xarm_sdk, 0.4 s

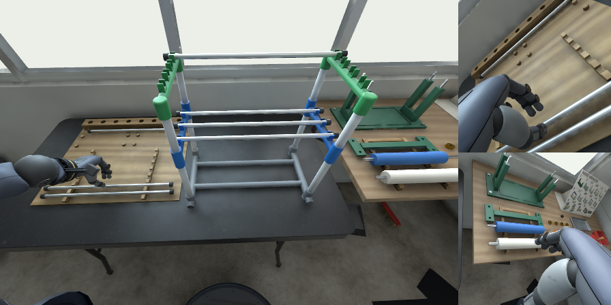R 381 -440 343, 0 0 -100, 88 -48 0, 96, tips 15 -12 123, 21 106 124, 4 106 125, -13 107 122, -28 104 102. L 441 461 65, 0 0 -100, -99 -13 0, 17, tips 15 -31 124, 24 -63 125, 6 -63 125, -10 -40 66, -22 -39 60. Base. Head 6 49. Camera 128 8 610, 66 6 -75, 10 -100 0
right.set_servo_cartesian([380.7, -439.7, 343.3, -179.8, 0.0, 61.2])
right.set_gripper_position(850)
right.move_thumb(14.9, -12.0, 123.1)
right.move_index(21.1, 105.6, 124.2)
right.move_middle(4.0, 106.3, 125.3)
right.move_ring(-12.5, 106.7, 121.6)
right.move_little(-28.1, 104.4, 102.2)
left.set_servo_cartesian([440.8, 461.4, 64.9, 179.9, 0.2, -82.3])
left.set_gripper_position(154)
left.move_thumb(15.0, -30.8, 124.3)
left.move_index(23.7, -63.5, 125.0)
left.move_middle(6.5, -62.9, 125.2)
left.move_ring(-10.2, -40.4, 65.7)
left.move_little(-21.6, -39.1, 59.8)
base.move(0.0, 0.0, 0.0)
head.move(5.6, 48.8)

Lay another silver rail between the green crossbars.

right.set_servo_cartesian([380.6, -440.0, 343.2, -179.8, 0.0, 61.2])
left.set_servo_cartesian([440.9, 461.4, 57.8, 179.9, 0.2, -82.2])
left.move_thumb(15.1, -30.6, 124.4)
left.move_middle(6.5, -63.0, 125.2)
left.move_ring(-10.2, -40.5, 65.9)
left.move_little(-20.8, -38.9, 59.4)
head.move(5.7, 48.7)
